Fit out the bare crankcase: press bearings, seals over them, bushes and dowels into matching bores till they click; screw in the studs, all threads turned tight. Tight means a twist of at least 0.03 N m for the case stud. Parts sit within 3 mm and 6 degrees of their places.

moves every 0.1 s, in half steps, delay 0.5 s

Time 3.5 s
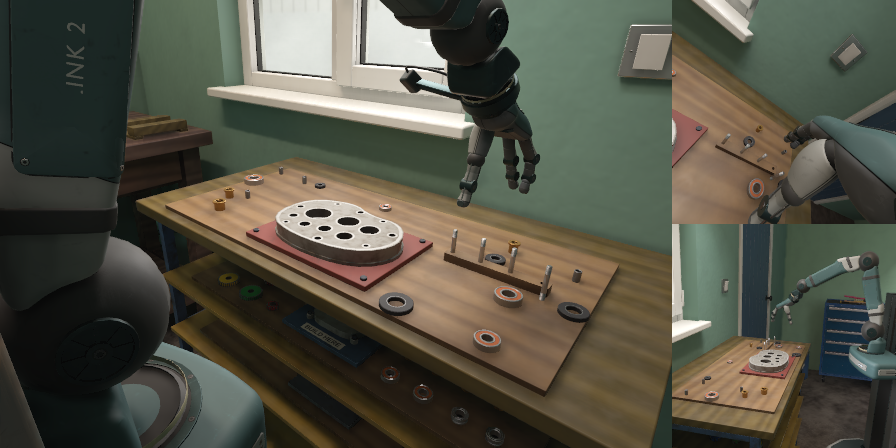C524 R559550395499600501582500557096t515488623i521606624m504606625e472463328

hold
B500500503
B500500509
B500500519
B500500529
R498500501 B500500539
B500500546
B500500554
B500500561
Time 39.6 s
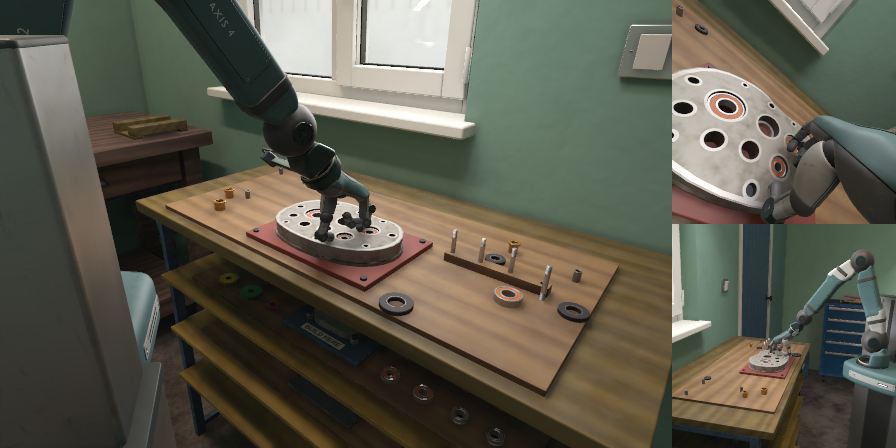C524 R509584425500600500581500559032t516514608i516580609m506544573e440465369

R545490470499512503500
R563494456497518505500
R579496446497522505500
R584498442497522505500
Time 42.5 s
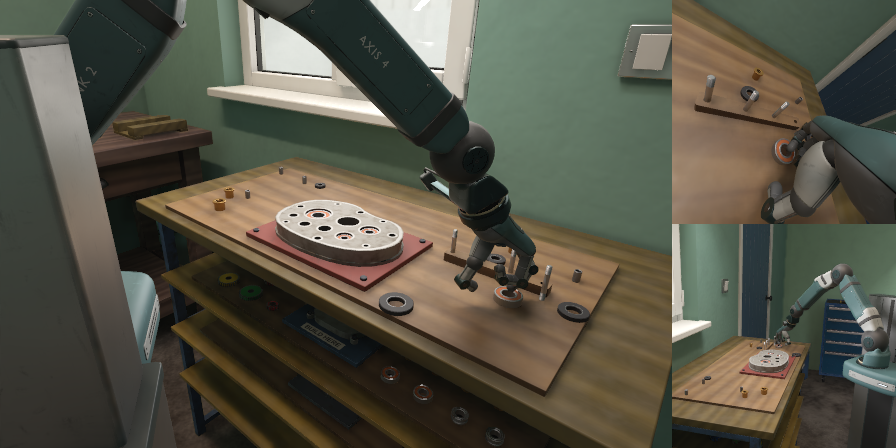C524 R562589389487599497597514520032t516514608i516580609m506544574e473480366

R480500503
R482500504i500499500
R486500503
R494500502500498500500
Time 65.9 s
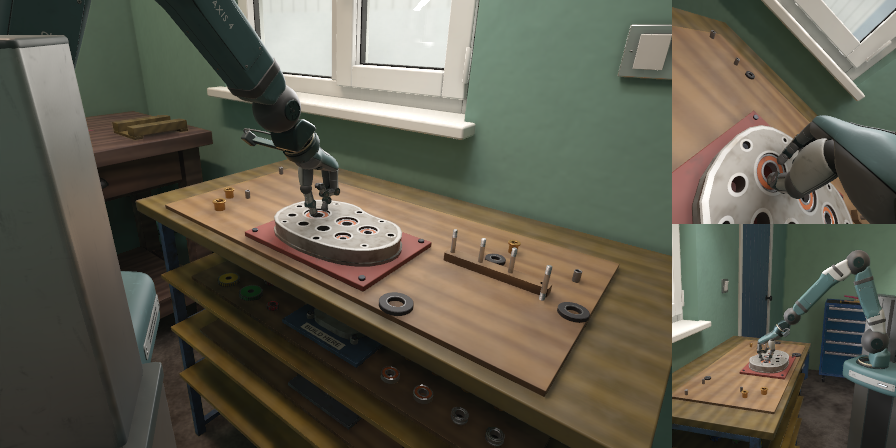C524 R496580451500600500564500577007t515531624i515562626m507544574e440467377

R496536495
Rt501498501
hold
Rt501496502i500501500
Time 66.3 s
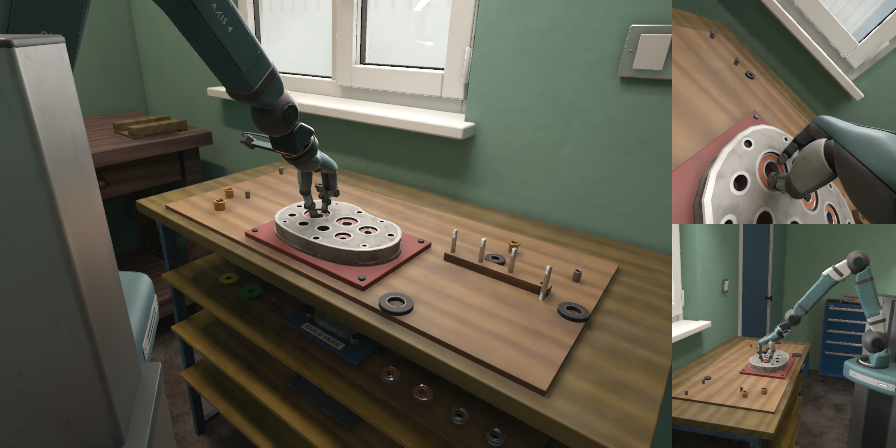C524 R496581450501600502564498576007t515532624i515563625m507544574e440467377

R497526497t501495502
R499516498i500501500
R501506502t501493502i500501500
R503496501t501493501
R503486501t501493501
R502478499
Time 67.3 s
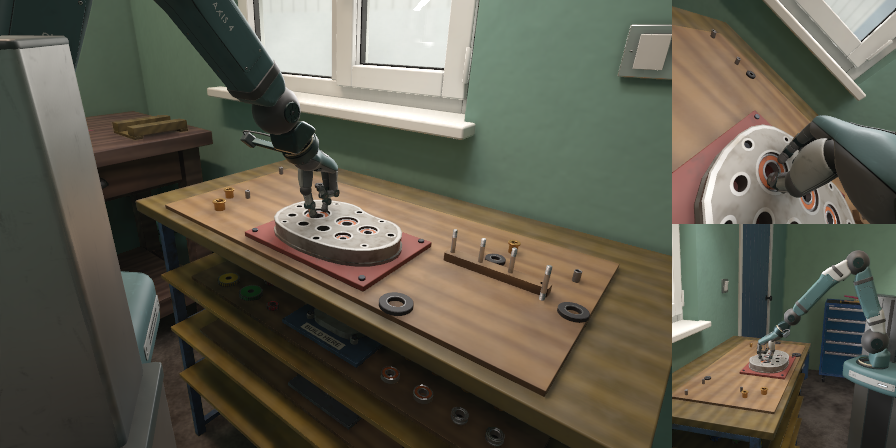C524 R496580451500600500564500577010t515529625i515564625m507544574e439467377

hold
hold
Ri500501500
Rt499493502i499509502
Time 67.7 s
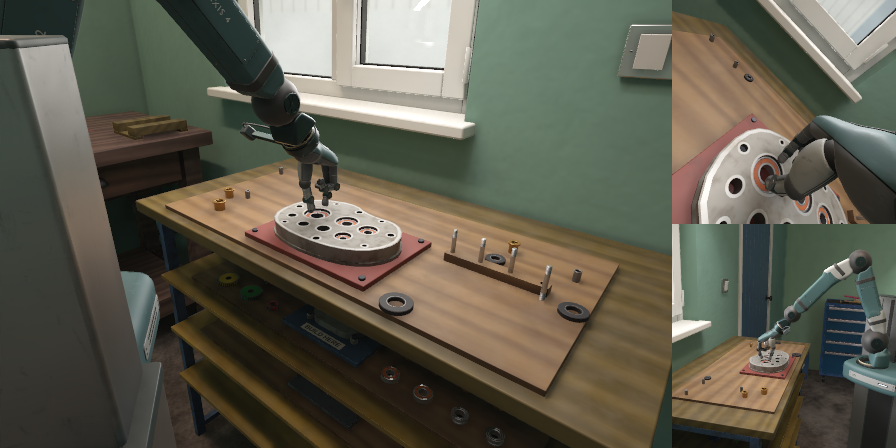C524 R496577451500600500564500577012t516527625i515565625m507544574e438466375

Rt499480502i499524502
Rt500467500i500532500
Rt501466497i501532496
Ri501520496
Rt500488497
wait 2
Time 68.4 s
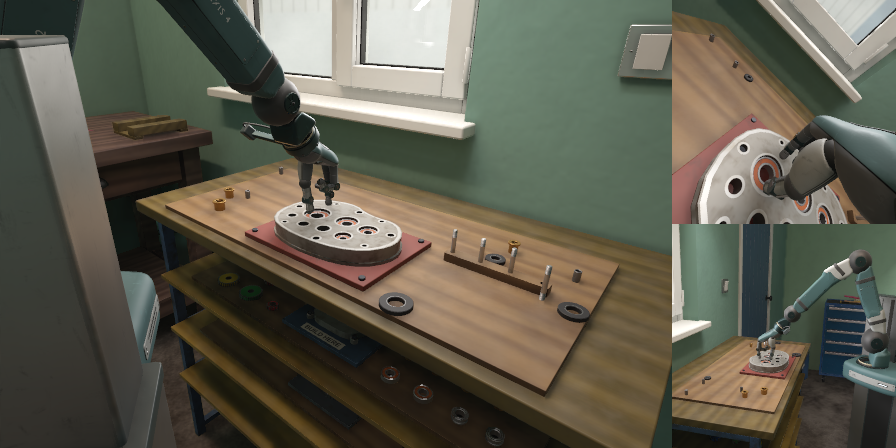C524 R496577451500600500564500577030t515517627i514580628m507544574e438466375

R505494490500502500500t500513501i500491502
R511490477500506500500t500517500i500488502
R521488455500512500500t500515498i500488501
R532490432500516500500t500511492i500488494
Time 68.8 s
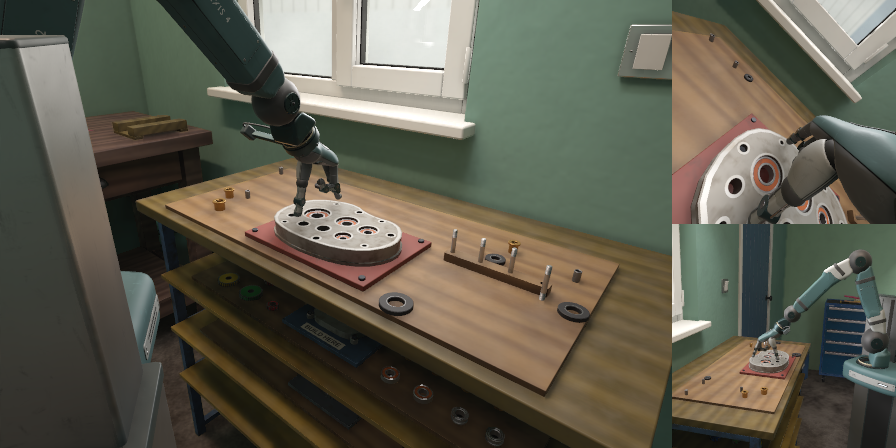C524 R496577451500600500564500577071t516489623i515606624m507544574e438466375

R541494415500522500500i500489489
R547496406500524500500i500494493
R548500404500526500500t500503496i500497495
R547504402498526501500t500505497i500498501
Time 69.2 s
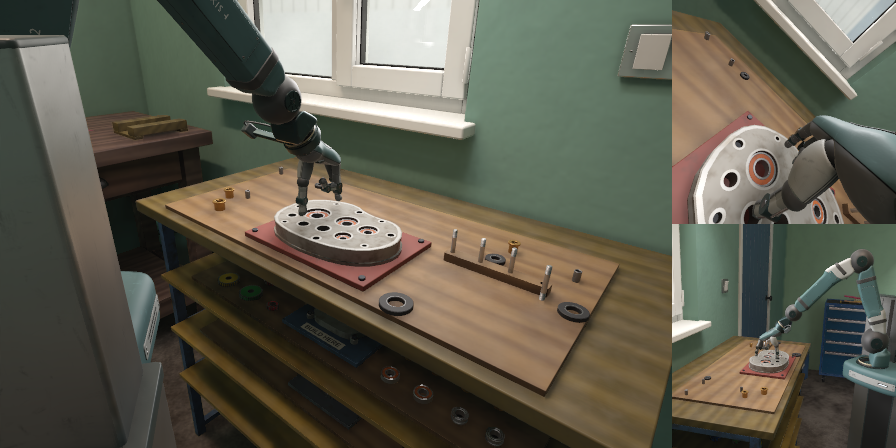C524 R498576447500600500567500575054t516501624i515596626m507544574e437465374

R549506401498526501500t500502497i500499497
R549510399497528499500t499503499i500497500m500500499
R549514399499528498500t500506500i501493499m500500497
R549518401499528498500t500499499i500501498m499500500
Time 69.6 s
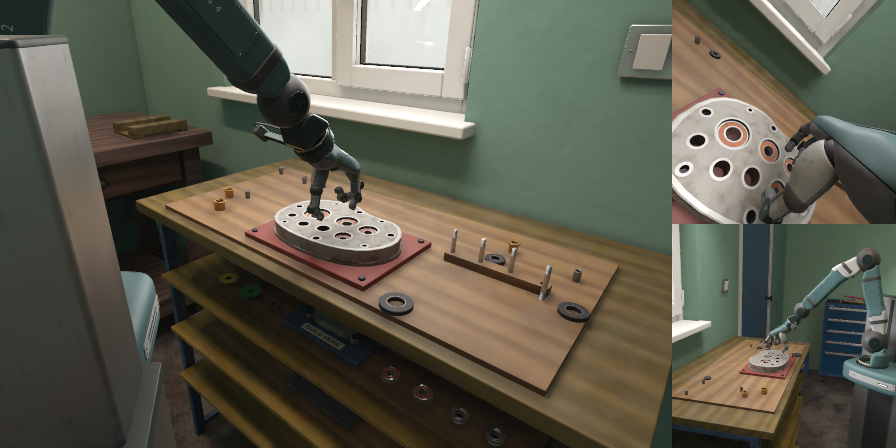C524 R506574429500600501578500562040t516509616i515584617m507544574e435464367

R546524404498526501500t500497499m500500501
R542530412498522501500
R533532430497518499500m500500501
R523534448499514498500
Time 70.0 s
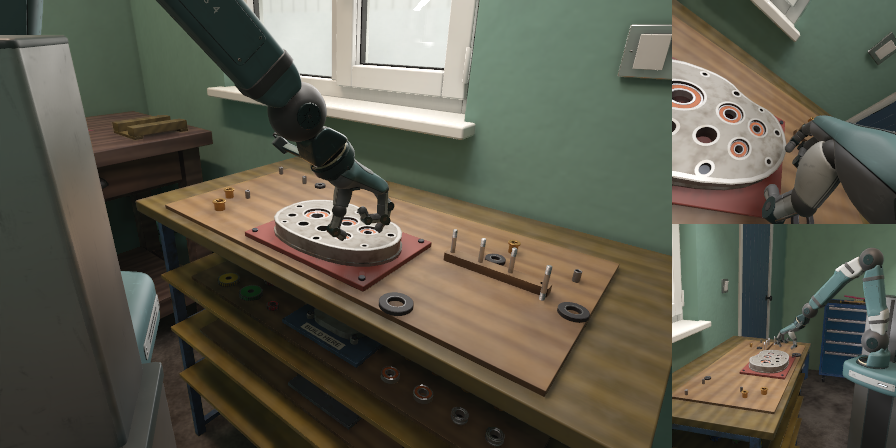C524 R516576409500600501589500545035t515513614i515581616m507544574e435463363

R513530468
R508522485
R504512492
R501504497500500500500
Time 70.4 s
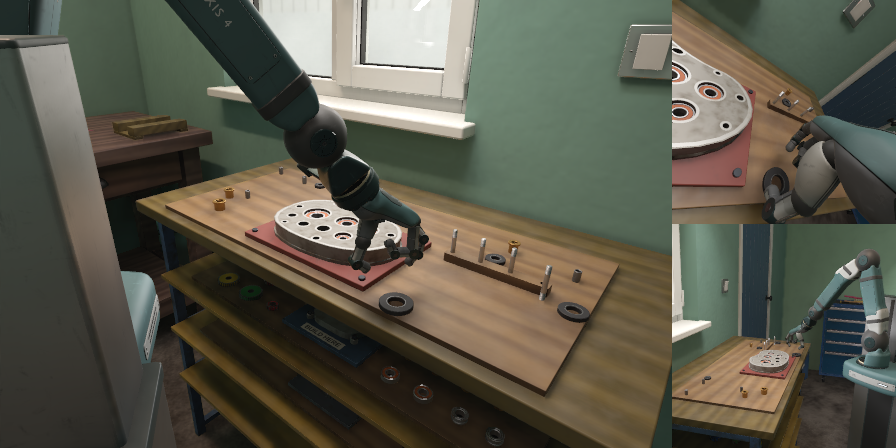C524 R525581391500600500596500529037t515511613i515582614m506544574e440464362

R499500498
hold
hold
hold
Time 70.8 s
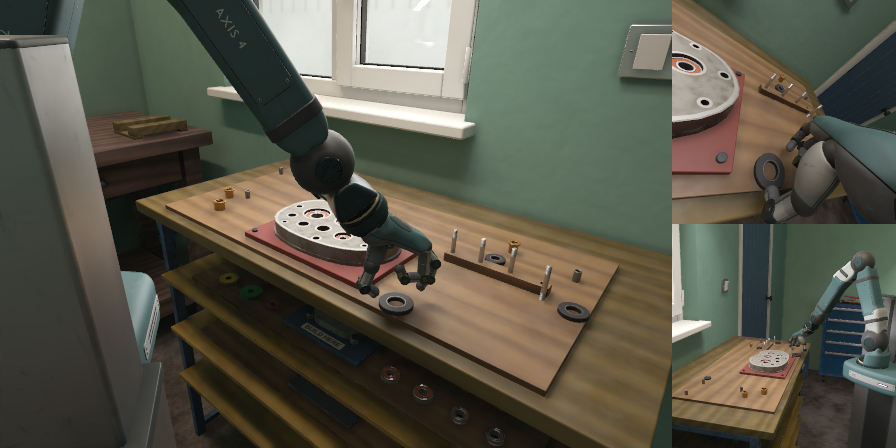C524 R527587386500600500597500524037t515511613i515583613m506544574e446466362

R499510504
R498520507500498500500
R500522506
R501518502
R500512500
R500508500
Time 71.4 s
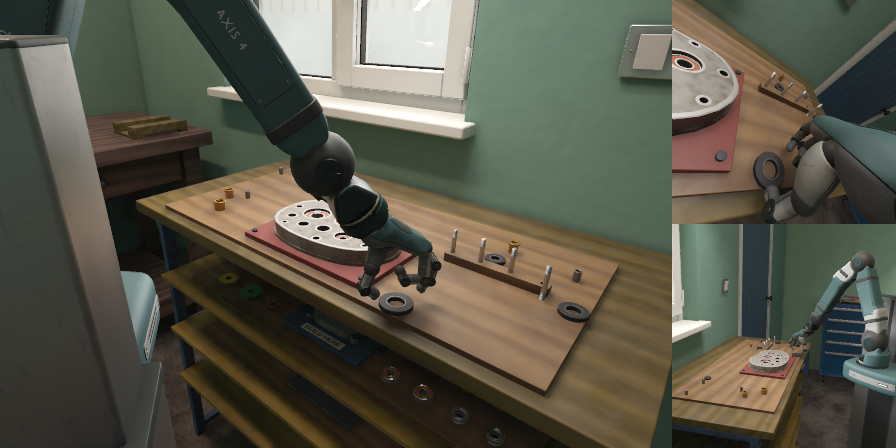C524 R527587386500600500597500524037t515511613i515583613m506544574e447466362

hold
hold
hold
R500506500t501505494i501495494
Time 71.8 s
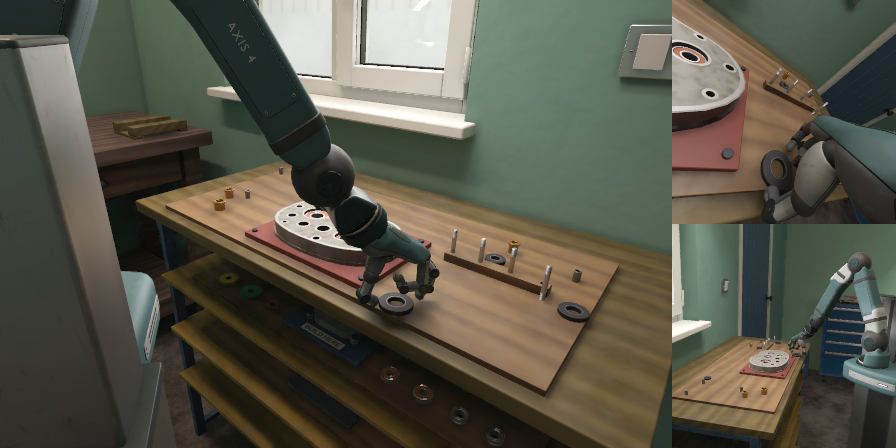C524 R527591387500600500597500525037t515511613i515583613m506544574e450467363

R500512500
R500514500t501505495i501495495
R498510501i500499499
Rt500502501i500498501m500500499
Rt500503501i500497501m500500497
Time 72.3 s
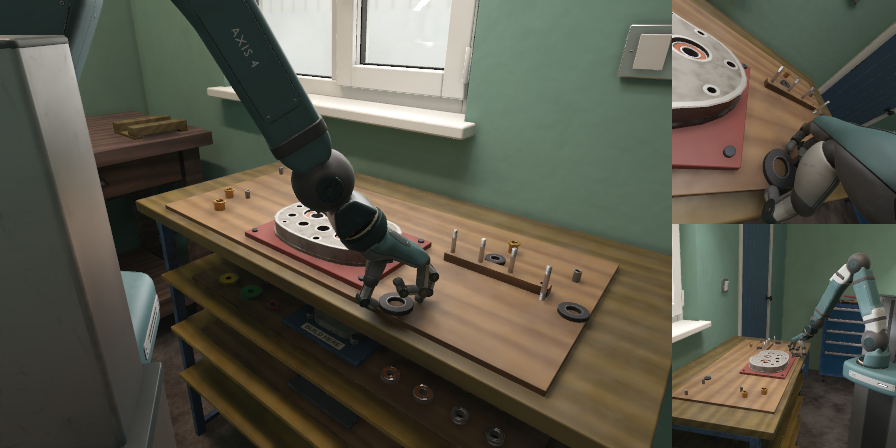C524 R527592387500600500597500525037t515511613i515583613m506544574e451468363

Ri500496500
Rt500504500m500500497
R500508500i500497499m500500497
hold
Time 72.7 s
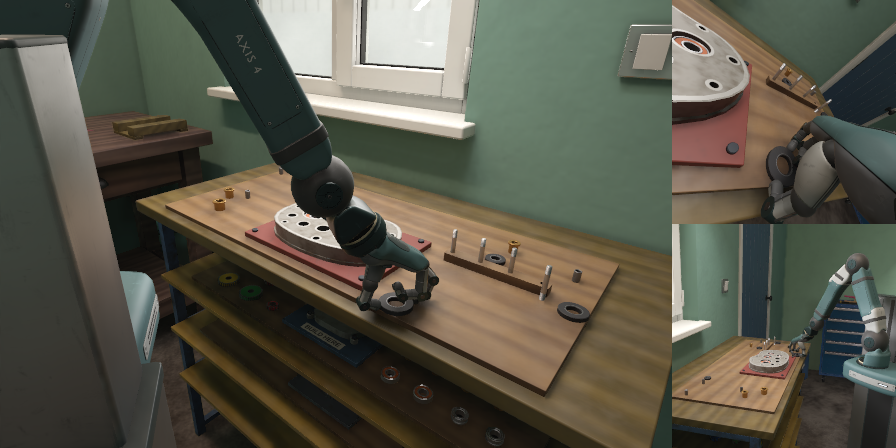C524 R527594387500600500597500525030t516516607i516578608m506544574e453468364

R502504499t501504499i501497499m500500497
R502500499
R501494502m500500497
R499484503
R494468508500498500500i500496499m500500497
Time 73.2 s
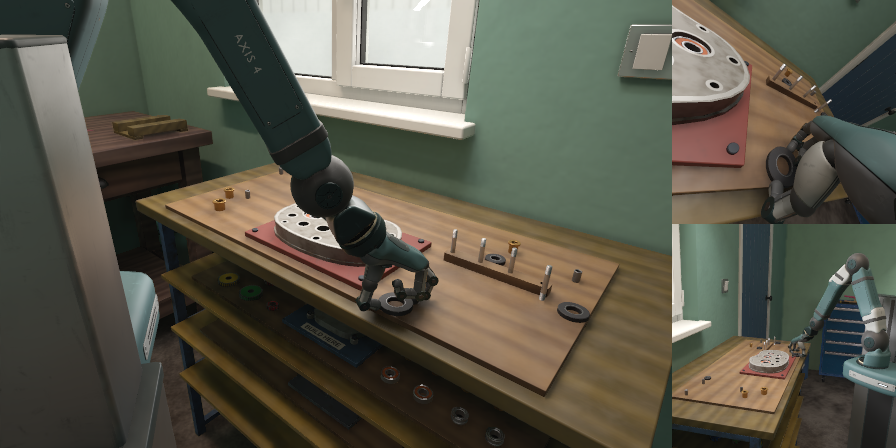C524 R527594387500600500597500525030t516516607i516577608m506544570e453468364

R491456522500494500500
R477450550500486500500
R464450575500478500500
R456460590500474500500
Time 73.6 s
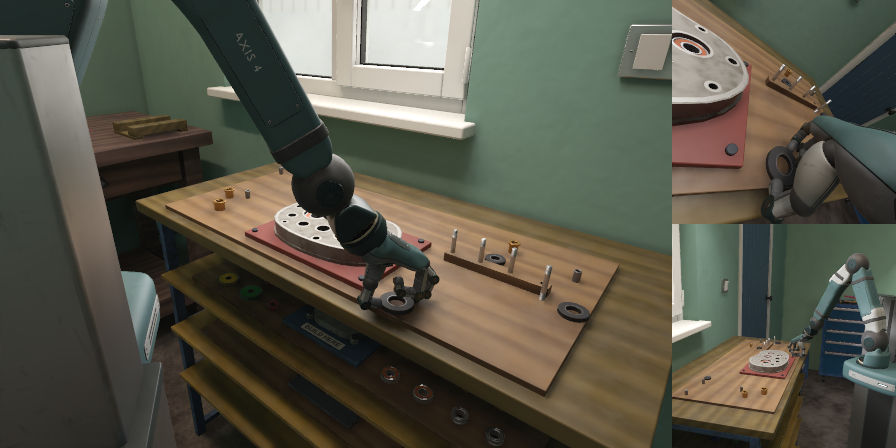C524 R527593387500600500597500525029t516517607i516578608m506544567e452468364

R453472600500472500500
R451482607501470502500
R450486608501470502500
R448492608501472502500
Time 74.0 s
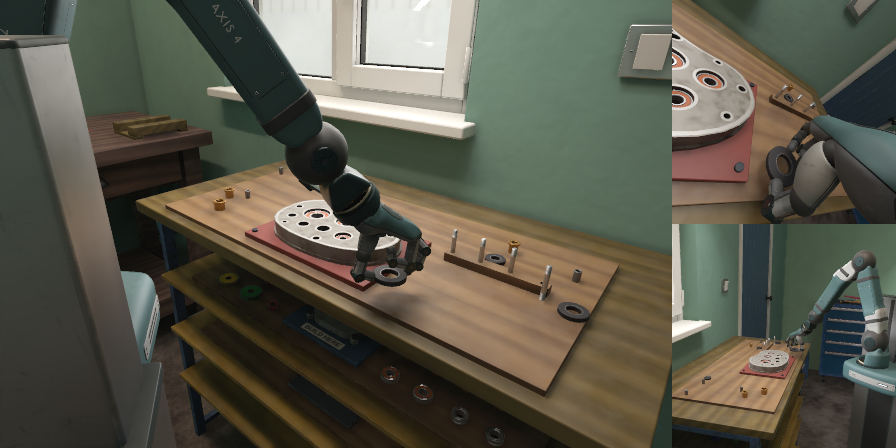C524 R524584394500600500595500532029t517517607i516578608m506544564e444465363

R448496608503472501500
R448502608502472499500
R448504604502474499500
R454508589501478502500
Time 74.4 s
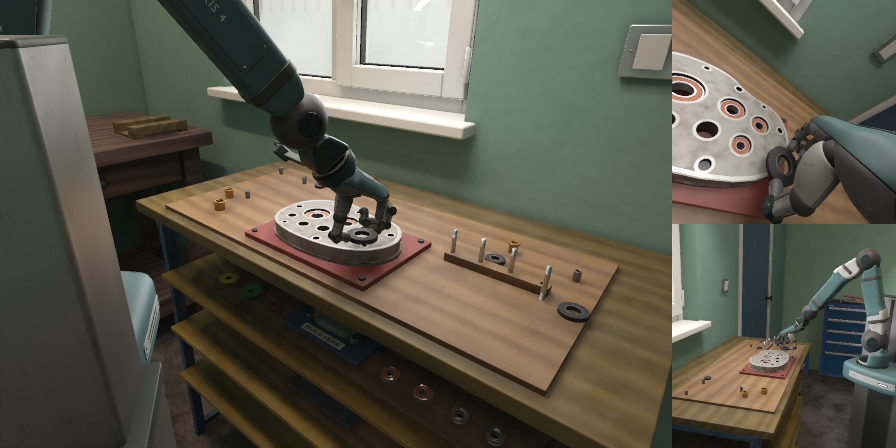C524 R514578415500600499586500552029t517517607i516578608m506544564e437464364

R464512569501484502500
R475514546502490499500
R484512528502494499500t499503500m500501500
hold
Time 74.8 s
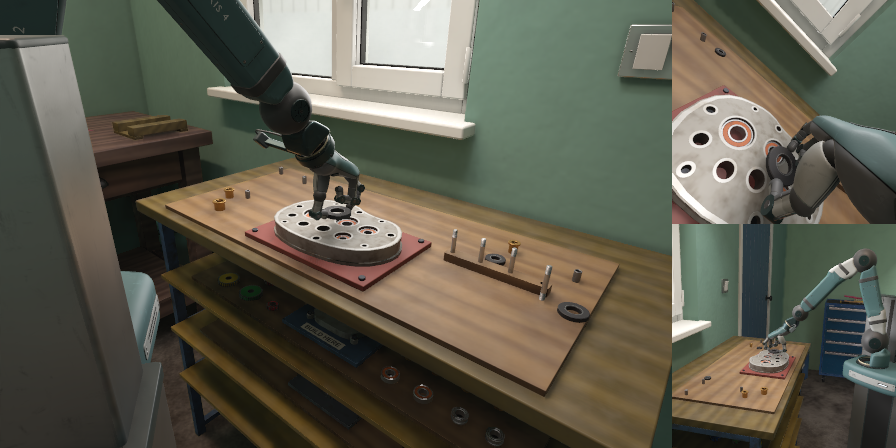C524 R504577436501600500573500568029t517517607i516578608m506544564e437465369

R496502506
hold
hold
R492506503500498500500
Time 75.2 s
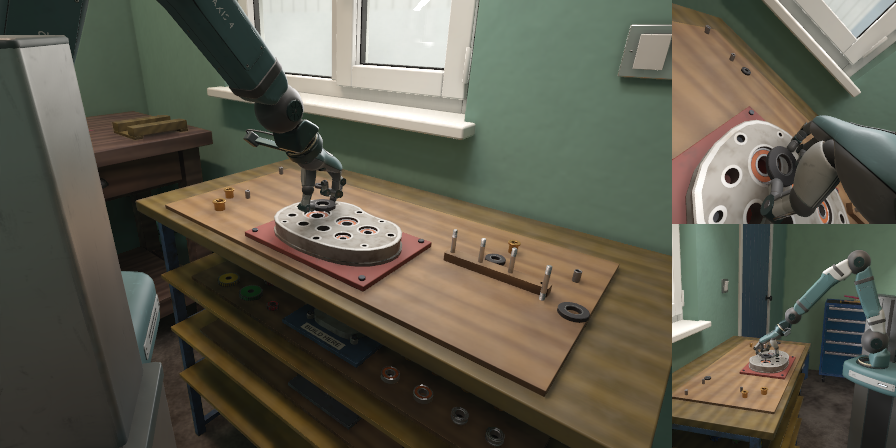C524 R498580449500600500565500576029t517517607i516578608m506544564e439466376

R488510502
R490510501
R496510501
R500510500
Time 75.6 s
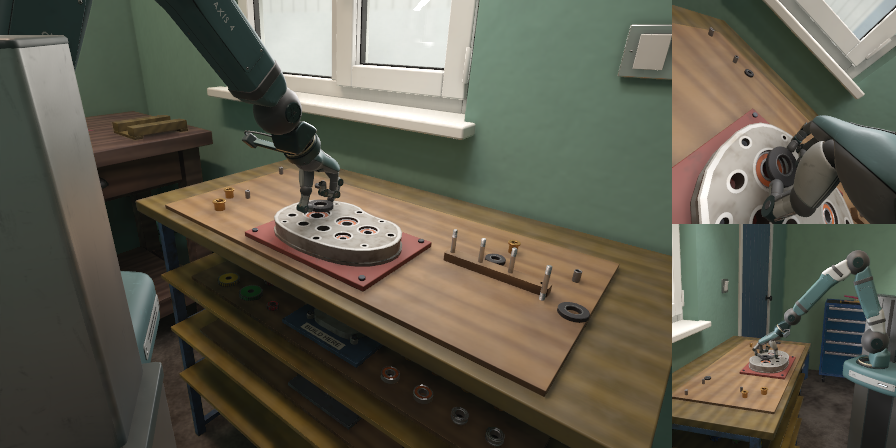C524 R497580450500600500565500576029t516517607i516578608m506545564e440467377

R500508500
hold
hold
hold
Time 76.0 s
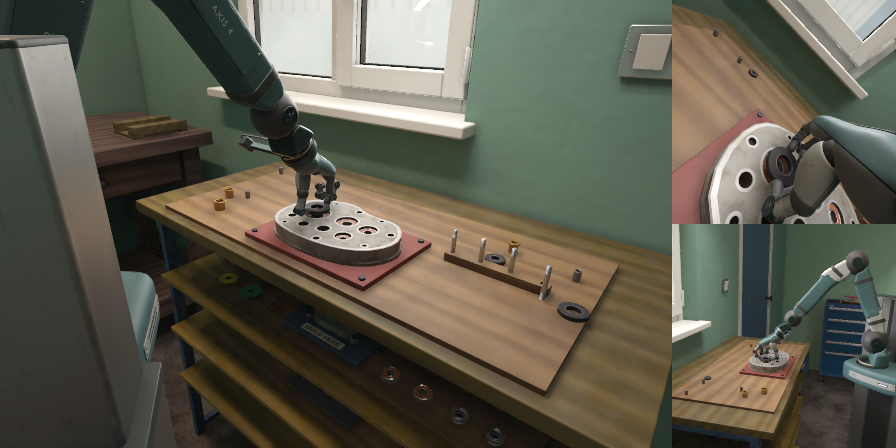C524 R495582450500600500564500577029t516517607i516578608m506545564e440467378

R500500500t500502500i500498500
Rt501500500i500499500
Rt500498500i500502502
Rt499496503i499504506
Ri499504505
Rt499497502
Ri499505503
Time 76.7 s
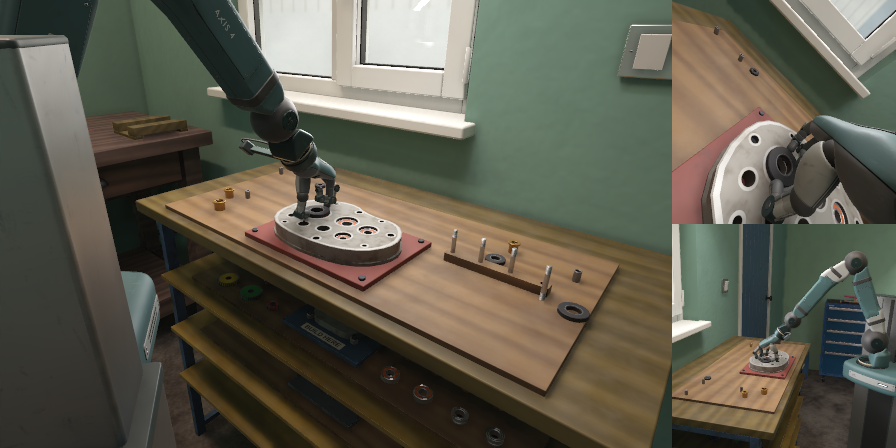C524 R495584450500600500564500577030t516517607i516578608m506545564e441467379

R500504500
R500502500i500506503
R500500500i500506502
R504492499
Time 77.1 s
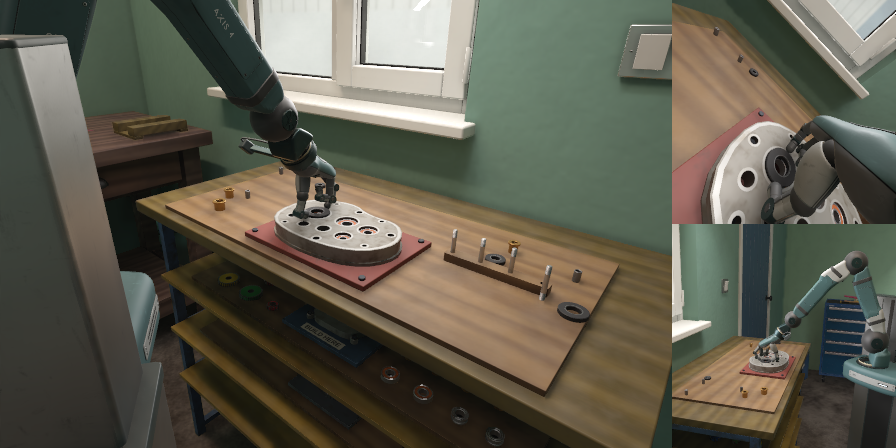C524 R495583450500600501564499577033t515513610i516579611m506545564e440467378

R508484497
R508482497t500500501i500499498m500499502
R506490498500502500500i500497498m500499505
R502498499i500496498m500499507
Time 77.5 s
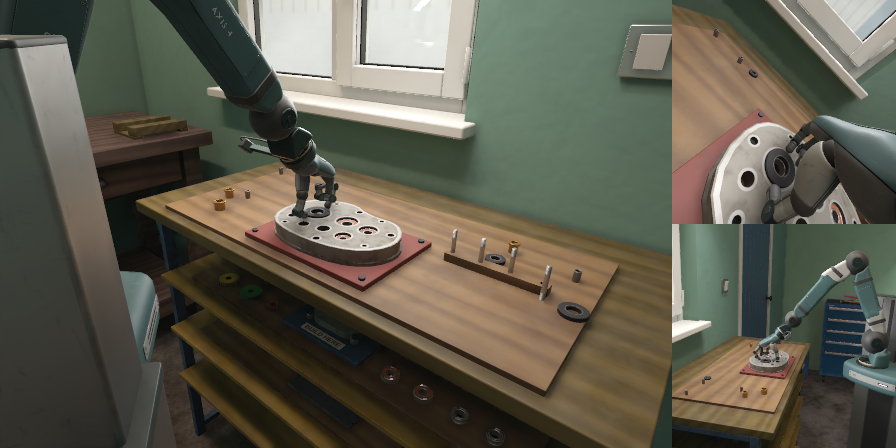C524 R495582450500600501564499577036t515512610i515580613m506545564e440467378

Ri500498499m500500506
Rm500500505
R498502501t502512495i502488495
R497504503500498500500t500503500i500498500
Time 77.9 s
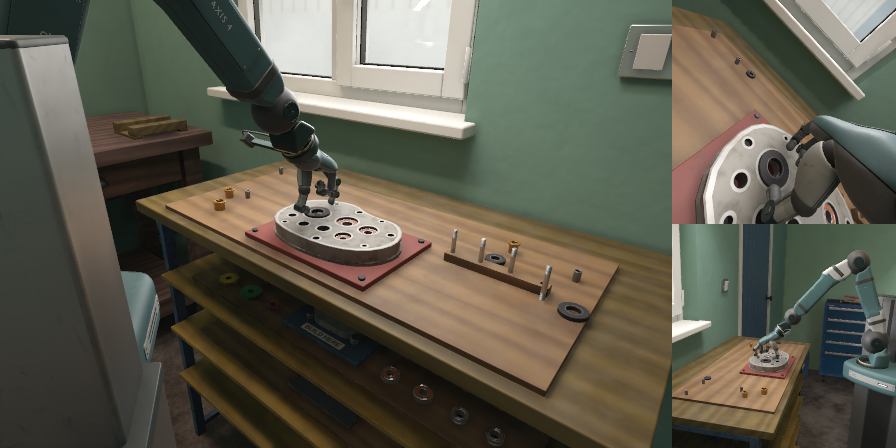C524 R496580450500600500564500577038t515512610i515585614m506545565e439466376

R497506503t500504500i500496500m500500499
R497508503t501501498i501496498m500500501
R498508501t501503499i500503500
R500508500t500500501i500501499m500500499
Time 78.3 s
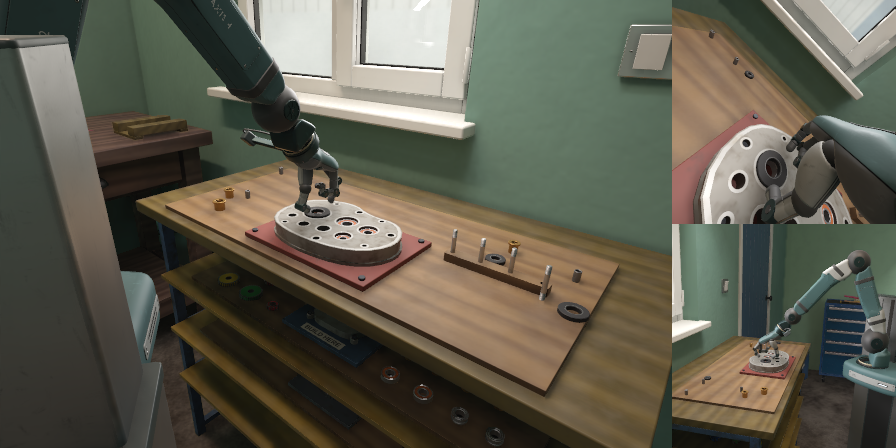C524 R496579450500600500565500576036t515512611i515581612m506544572e439466376

R500508500t500499498i500496498m500500501
R500508500t501503498i500499499
R499510498t500500499m500500499
R499514498t500504499i500497499m500501500
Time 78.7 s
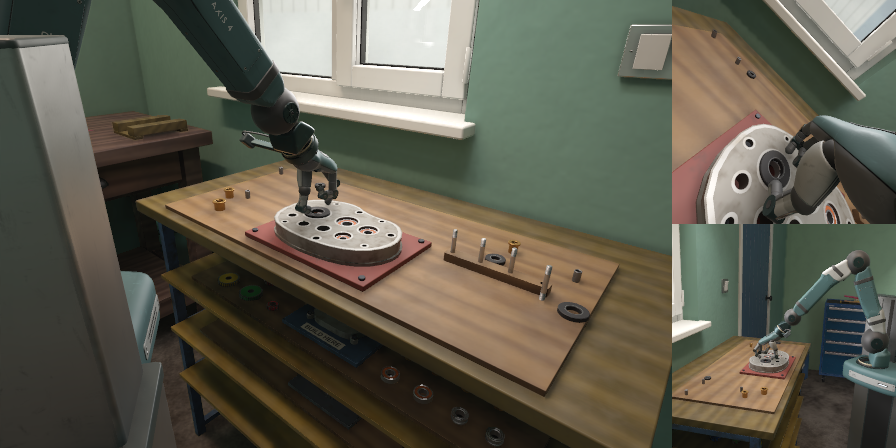C524 R496581450500600500564500577027t515517610i516575611m506544573e439467377

R497518497t500503499
R497526497m500500501
R497530497
R497534497t501503501
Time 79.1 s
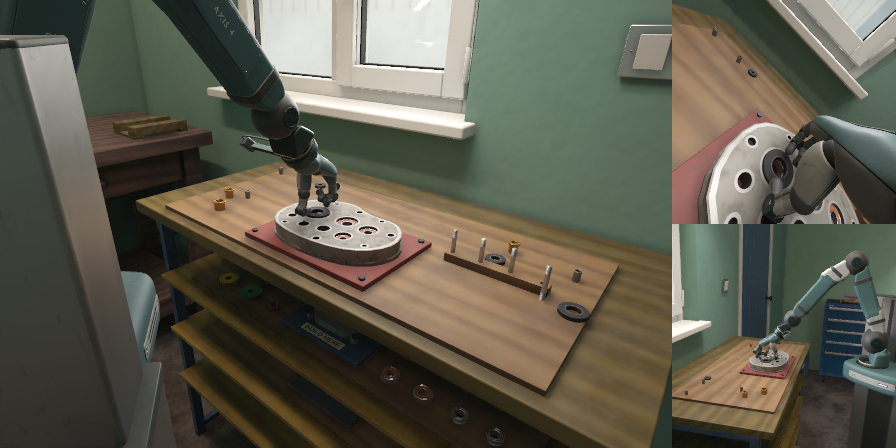C524 R496582450500600500564500577024t516519608i516572608m506543574e440467378

R497536497t500502501m500500499
R497536497t501504500i501496500m500500497
Rt501506500i501493500
Rm500500497
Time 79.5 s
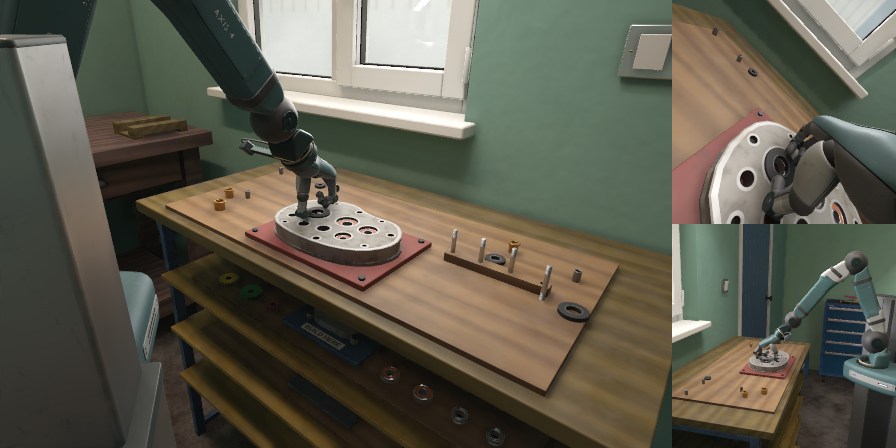C524 R495584450501600501564499577022t516521605i517572606m506544574e441467379

Rt501505501m500500497
R501528502t500504501i500496501
R501516504t500498503i499502503m500500501
R504506505t499493504i499508504m500500504
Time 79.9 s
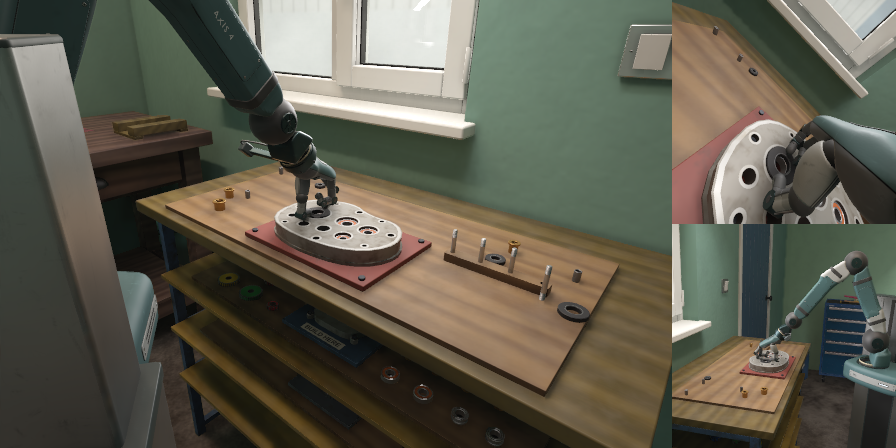C524 R495584450501600501564499577020t516523604i517571605m506544573e441467379

R504496505t499490504i498511504m500500505
R501486504t499490504i498513504
R501480502t499491503i498511503
R507476496500502500500t500497501i499504501
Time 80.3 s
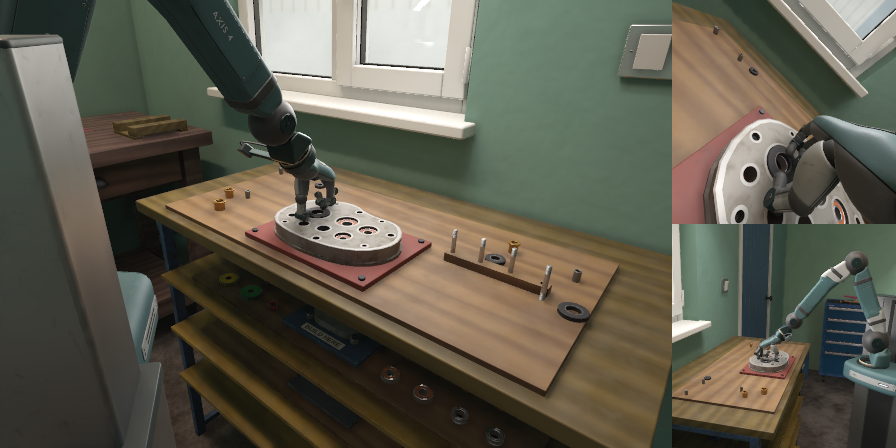C524 R495584449501600501564498577017t516525603i517569604m506544570e441468379

R520472485500506500500i500499500
R539470472500510500500t500502499
R561472456500516500500
R576476445500522500500
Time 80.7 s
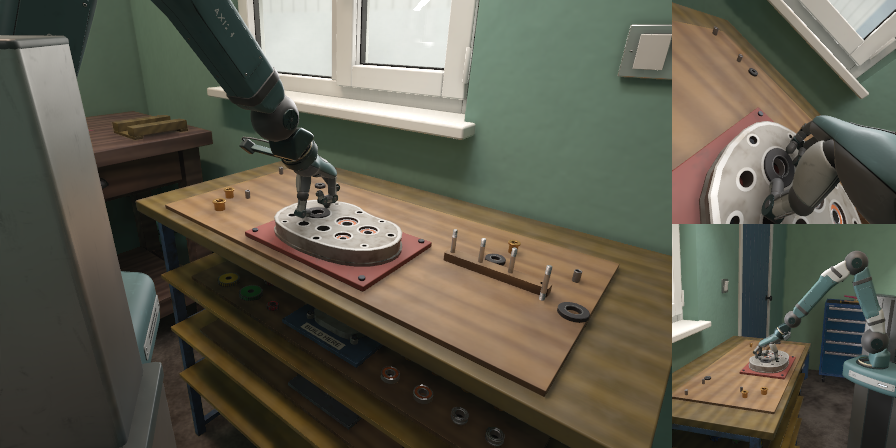C524 R495582450500600500564500577029t516516608i516578609m506544574e440467378

R583480439500524500500
R586484435500524500500
R585488433498522501500
R587490433497522499500
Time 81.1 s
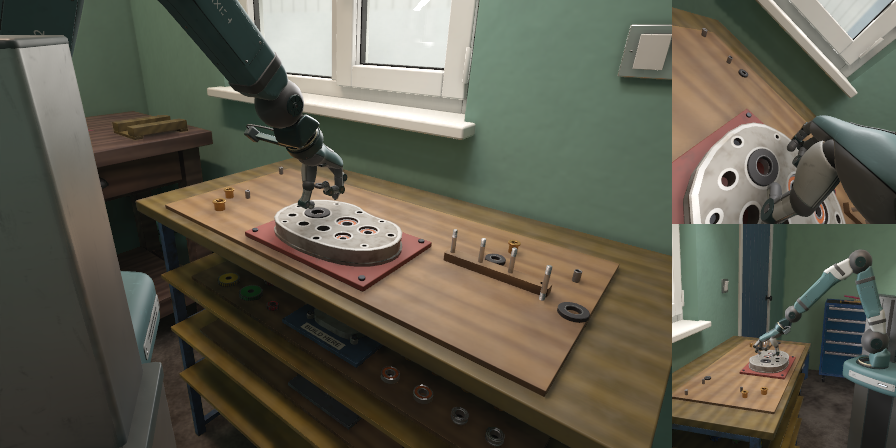C524 R500577447500600500567500574034t516514609i515581610m506544574e438466374

R587494433499522498500
R587496433499522498500
R588498435499520498500
R585500433499520498500
